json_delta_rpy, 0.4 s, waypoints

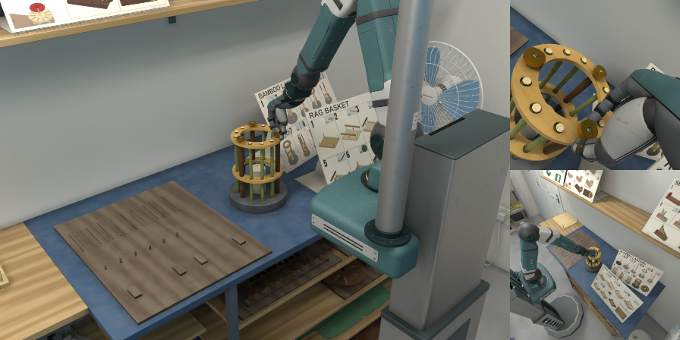R 521 -70 1096, 0 0 -100, 98 -19 0, 16, tips 17 25 125, 15 69 126, 7 45 69. Base. Camera -541 906 1764, 67 -56 -48, -65 -76 -2

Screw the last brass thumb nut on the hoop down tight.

{"arm": {"position": {"x": 0.3, "y": 0.1, "z": 0.7}, "rotation": {"roll": 0.1, "pitch": 0.0, "yaw": 0.4}, "grip": 0.04, "thumb": {"thumb_x": -15.9, "thumb_y": 9.9, "thumb_z": -0.9}, "index": {"index_x": 14.6, "index_y": -9.3, "index_z": -1.4}, "middle": {"middle_x": 0.0, "middle_y": 0.0, "middle_z": -0.4}}, "base": {"forward": 0.5, "left": 0.0, "turn_left": 0.0}}
